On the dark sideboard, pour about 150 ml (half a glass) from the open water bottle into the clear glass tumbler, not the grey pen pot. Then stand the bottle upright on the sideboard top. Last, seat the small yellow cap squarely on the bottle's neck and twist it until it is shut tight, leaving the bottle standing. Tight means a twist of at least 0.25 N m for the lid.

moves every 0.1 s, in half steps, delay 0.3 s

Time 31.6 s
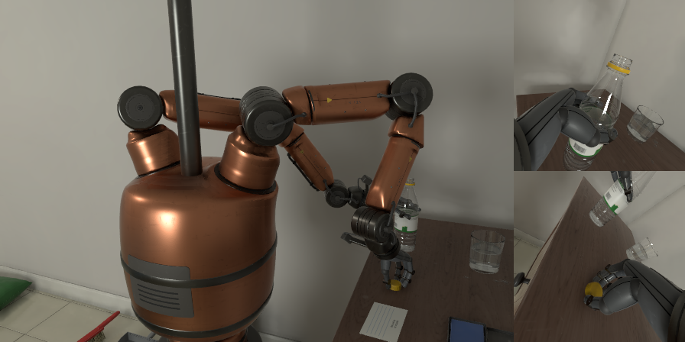C517 R578644495500600499580501559025t513522604i518558605m503561605r489554602e582532507 L603620542570534437433500426044t513486604i517428606m503429605r490426602e500552554

R498488501502500499500
R498474501502498499500
R499454498502488499500
R500440500500478500500
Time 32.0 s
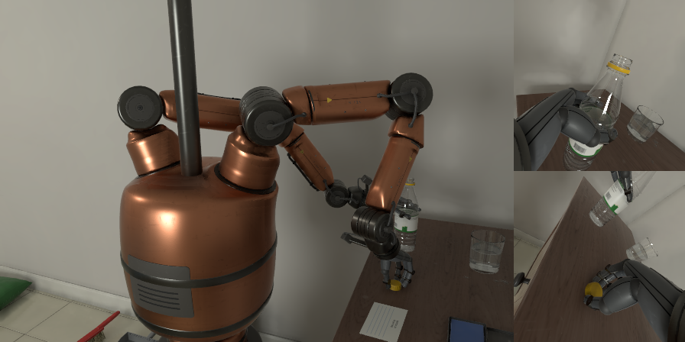C517 R578644495500600500580500559025t513522604i518558605m503560605r489554602e582532506 L603620542570534437433500426044t513486604i517428606m503429605r490426602e500552554

R500428500500470500500
R500424500500466500500
R497422499500464500500
R498422501501464502500e469422503
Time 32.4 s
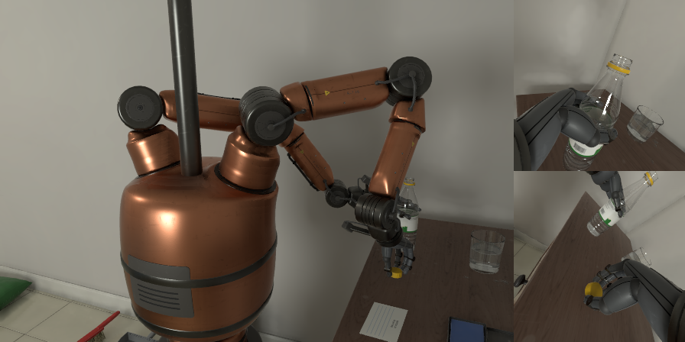C517 R578630495500600500569500573025t513522604i518558605m503560605r489554602e580520506 L603620542570534437433500426044t513486604i517428606m503429605r490426602e500552554

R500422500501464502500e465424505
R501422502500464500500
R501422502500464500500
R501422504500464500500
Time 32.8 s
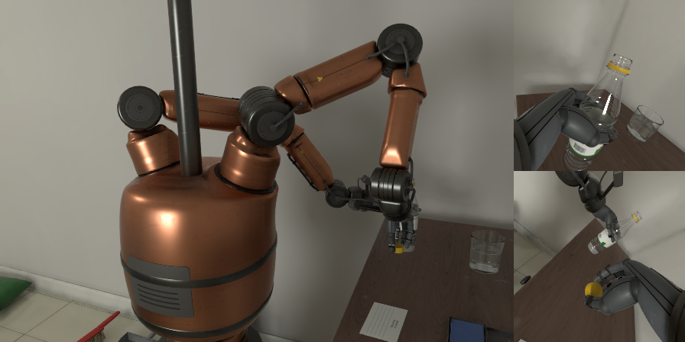C517 R578615495500600500550500587025t513522604i518558605m503560605r489554602e573503506 L603620542570534437433500426044t513486604i517428606m503429605r490426602e500552554

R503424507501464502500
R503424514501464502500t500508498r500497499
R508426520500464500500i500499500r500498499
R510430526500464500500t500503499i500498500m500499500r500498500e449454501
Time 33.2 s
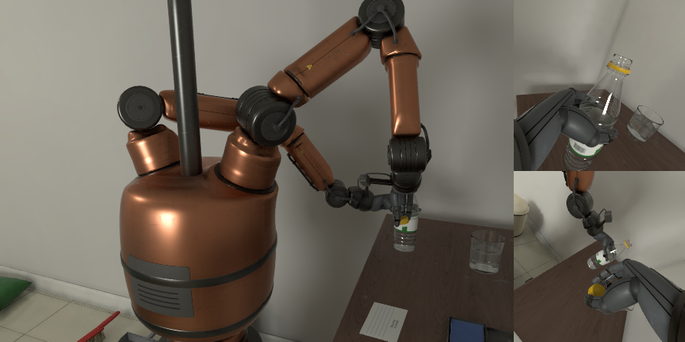C517 R579596496500600500522500598015t514528603i518553604m503558604r489555602e563487505 L603620542570534437433500426044t513486604i517428606m503429605r490426602e500552554

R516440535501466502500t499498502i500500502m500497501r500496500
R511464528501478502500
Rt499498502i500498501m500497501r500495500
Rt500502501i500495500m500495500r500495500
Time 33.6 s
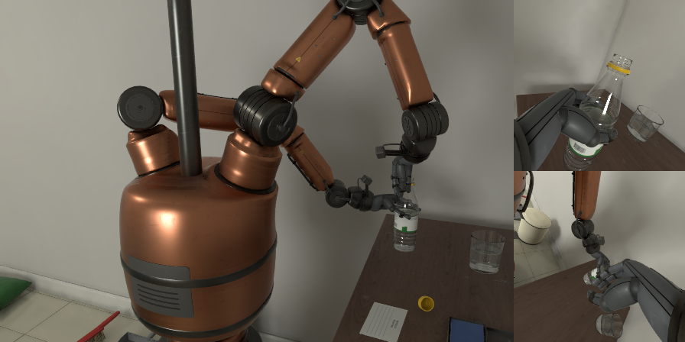C517 R581583502500600500499500600011t513531602i518552604m503556604r489552602e552476505 L603620542570534437433500426044t513486604i517428606m503429605r490426602e500552554

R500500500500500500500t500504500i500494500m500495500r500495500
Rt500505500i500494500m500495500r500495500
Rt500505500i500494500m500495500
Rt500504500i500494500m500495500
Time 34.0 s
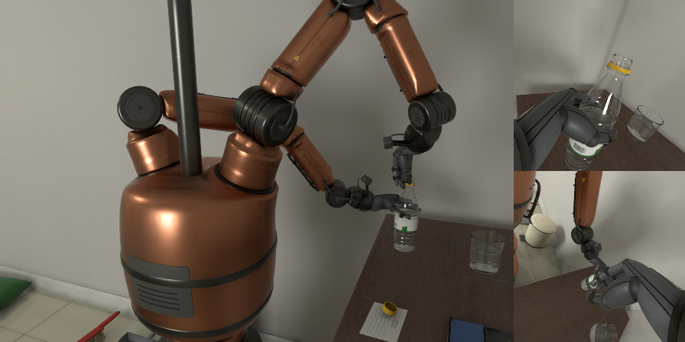C517 R581582503500600500495500600006t513531604i518548606m503550605r489545602e551475505 L603620542570534437433500426044t513486604i517428606m503429605r490426602e500552554

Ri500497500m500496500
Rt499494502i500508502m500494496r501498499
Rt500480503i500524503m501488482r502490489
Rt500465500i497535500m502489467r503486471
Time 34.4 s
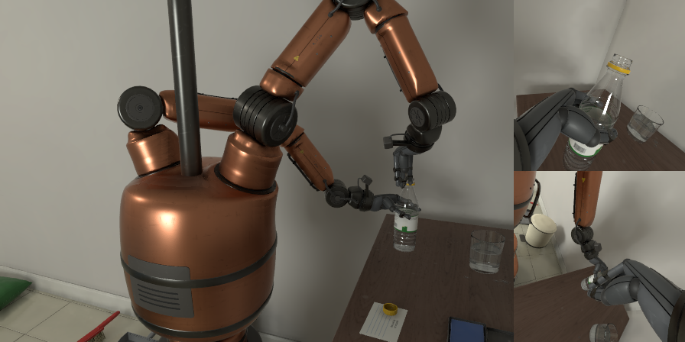C517 R582582503500600500495500600000t513534605i518543606m503546605r489542602e551475505 L603620542570534437433500426044t513486604i517428606m503429605r490426602e500552554

Rt501467498i497534497m501496465r501493460
Ri496521496m501502478r500502467
Rt500485497i497515496r500504484
Rm500501497
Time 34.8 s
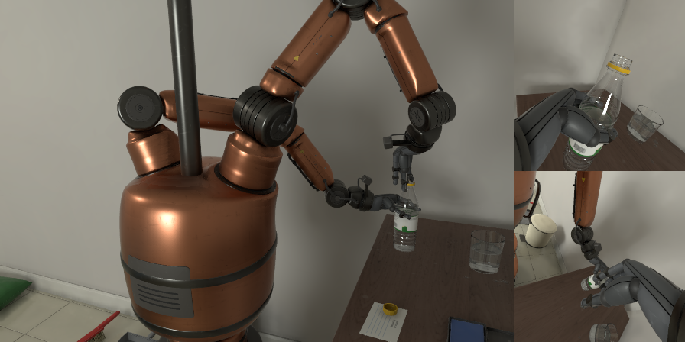C517 R581582503500600500495500600037t513505607i516574608m505533573r492528573e551475505 L603620542570534437433500426044t513486604i517428606m503429605r490426602e500552554

Rm500501497r500501498
Rt500504501i499495501m500501498
R500504496500504500500t500515501i499488501 Lt499478495i500505500m501512498r500506500
R503510490500510500500
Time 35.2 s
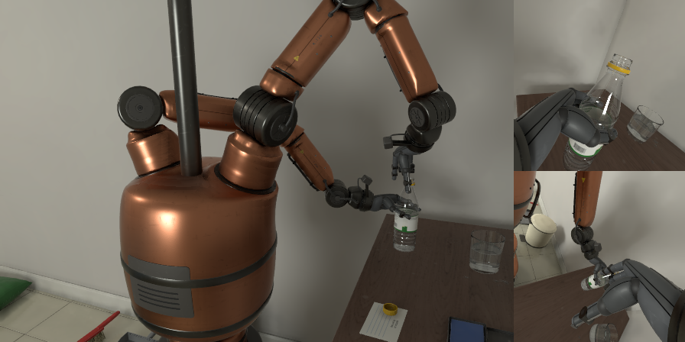C517 R581582503500600500495500600059t513491604i513589604m505536563r491533557e551475505 L603620542570534437433500426044t513486604i517428606m503429605r490426602e500552554

R509524484500518500500t500502500i500498500
R513536478499526498500t500505500i501493501m500500498r500500498
R517546472499534498500t500500499i501498500m500501500r500500499
R517550467500538500500t500506500i500494500m500500499
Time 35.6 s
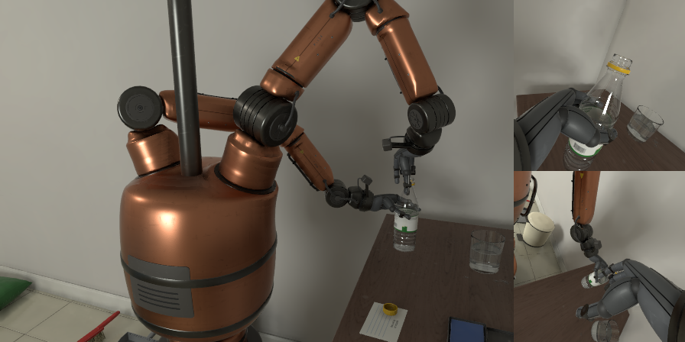C517 R582585501500600500502500600041t513503605i512578605m505536562r491534556e553477506 L603620542570534437433500426044t512486604i517428606m503429605r489426602e500552554

R518552465500538500500t500508500i500492500m500500497r500500498
R519550467499538498500t500501500i499500500m500500501r500500501
R517546472496534491500t500504500i500496500m500500501r500501500
R512542476492532484500t500497500i500503500m500500502r500500502
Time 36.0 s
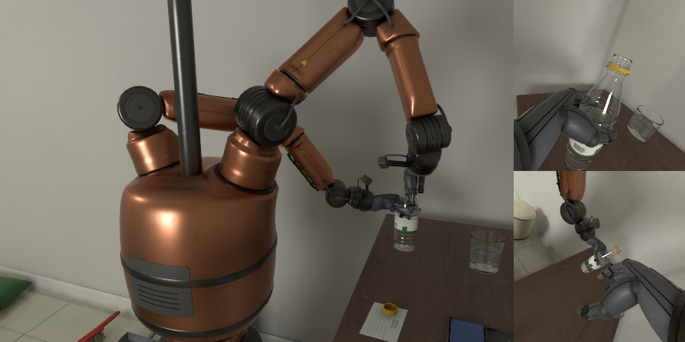C517 R586595495500600500529500596034t513507605i513571606m505537561r491534554e563487506 L603620542570534437433500426044t512486604i517428606m504429605r489426602e500552554

R509538479489528478500m500500501
R507536480487526477500
R507536480484526476500i500501499e521534511
R505536481482526477500e523540521
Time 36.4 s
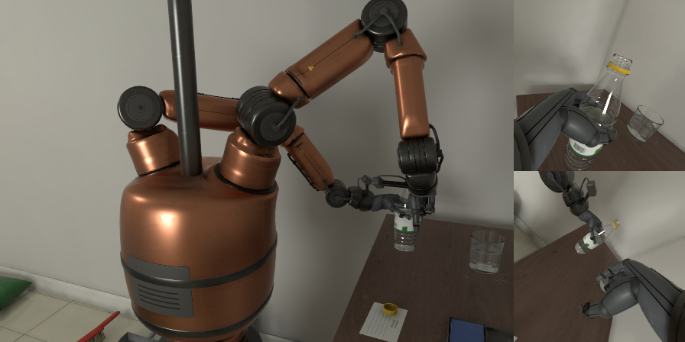C517 R590605489509599495551500586034t513508605i513571606m505537562r491534555e568493505 L603620542570534437433500426044t512486604i517428606m504429605r489426602e500552554

R503536480481526479500
R501536480481528479500
R499538481479528480500
R496538480477526481500
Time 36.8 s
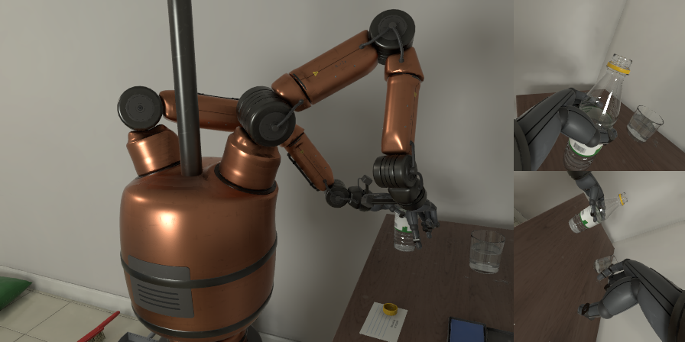C517 R591613485523595480566500575035t513506605i513572605m505537562r491534556e573502508 L603620542570534437433500426044t512486604i517428606m504429605r489426602e500552554

R493538481477526481500
R489538483476526483500
R483536485476526483500
R477534485474528484500
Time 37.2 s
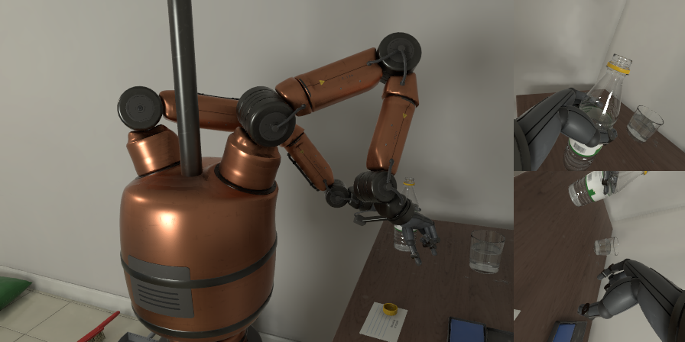C517 R591622479530586458581500558036t513506605i513572605m505537562r491534556e578515514 L603620542570534437433500426044t512486604i517428606m504429605r489426602e500552554

R471530488475528486500
R469526491474526489500
R465524492474526489500 Lt501478495i501504500
R463522493472528489500
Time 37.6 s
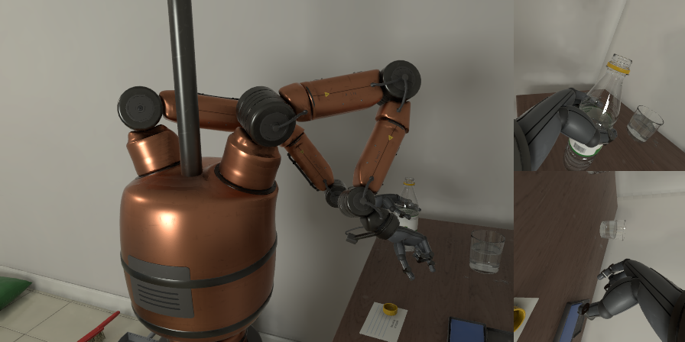C517 R586628476529575440590500543036t513506605i513572605m505537562r491534556e579530522 L603620542570534437433500426044t512486604i517428606m504429605r489426602e500552554

R464520495473528491500
R464520495472526494500
R466520494474524495500
R466520494477520496500
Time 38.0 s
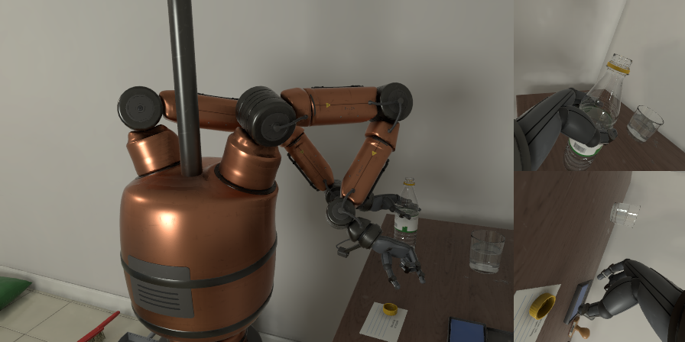C517 R578633474520560422597500525036t513506605i513572605m505537562r491534556e577542531 L603620542570534437433500426044t513485604i518428606m504429605r489426602e500552554

R470516495482512498500
R474514495491506499500
R483508496497502499500
hold
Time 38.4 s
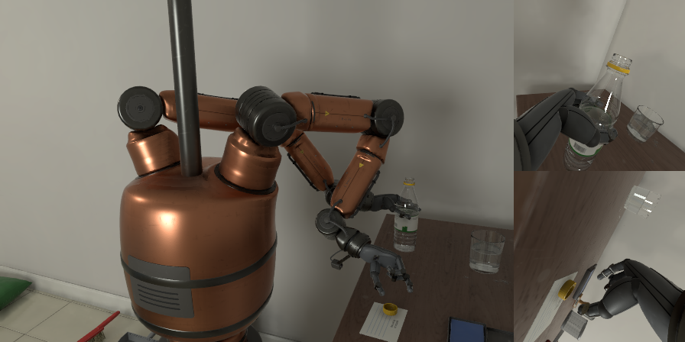C517 R571637473510545411599500511036t513506605i513572605m505537562r491534556e574551535 L603620542570534437433500426044t513485604i518428606m504429605r489426602e500552554

hold
hold
R500498500
Rt500503499i500497500
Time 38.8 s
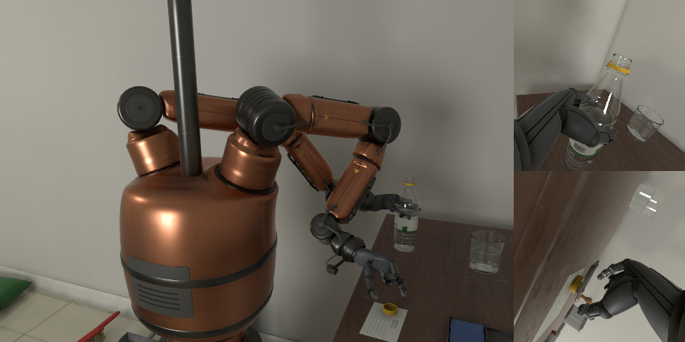C517 R569638472509544411599500510036t513506605i513572605m505537562r491534556e574554536 L603620542570534437433500426044t513485604i518428606m504429605r489426602e500552554

R499502498t500502500i500495501m500500499r500500499
R499508496498500501500t500502500i500498501m499500500r500501500
R500510494m500500501r500501500
R500510496i500501500m500500501r500500501
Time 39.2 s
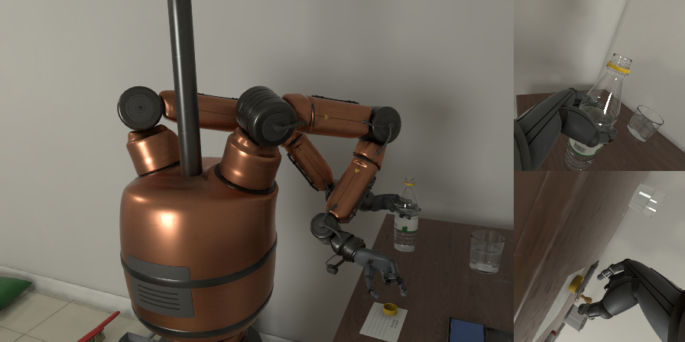C517 R569638472509544411599500510033t513508604i513570605m505537562r491534556e574554535 L603620542570534437433500426044t513485604i518428606m504429605r489426602e500552554

R499510496
R499512496
R500510496
R500510496r500500499
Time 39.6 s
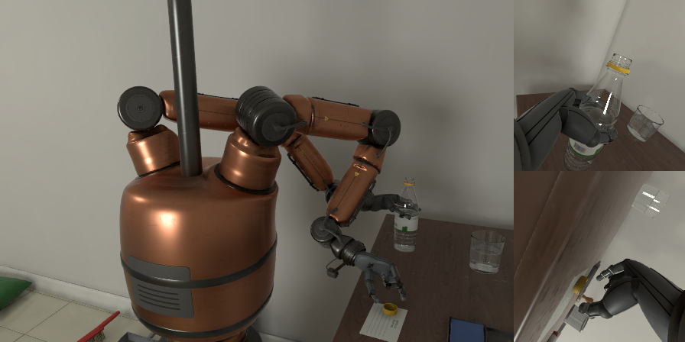C517 R569640471509543410599500510032t513509605i513570606m505537563r491534556e573556535 L603620542570534437433500426044t513485604i518428606m504429605r489426602e500552554

R499510496
R499510496
R499510498
R500508500
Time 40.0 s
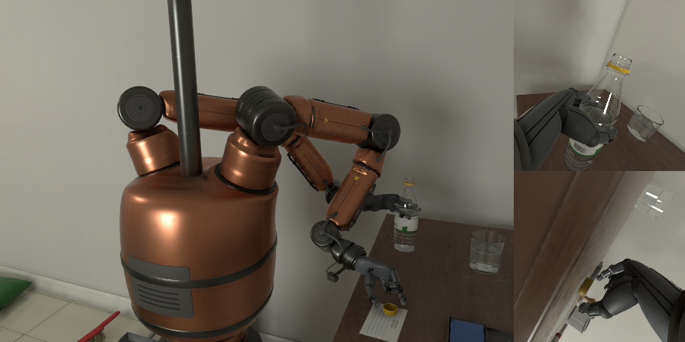C517 R569643470509543410599500510032t513509605i513570606m505537563r491534555e573558534 L603620542570534437433500426044t513485604i518428606m504429605r489426602e500552554

R500508500
R499506498
R497506499
R498506501
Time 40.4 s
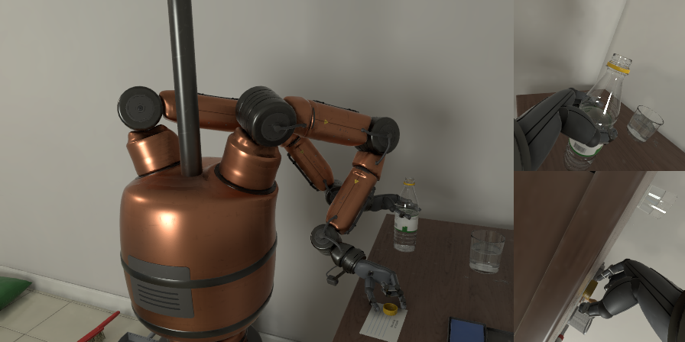C517 R569645470509543410599500510032t513509605i513570606m505537563r491534555e573560534 L603620542570534437433500426044t513485604i518428606m504429605r489426602e500552554

R500506500
R500506500t500501500i500499500m500500499
R500498500t501506500i501495500m500500498r500500499
Rm500500497r500500497
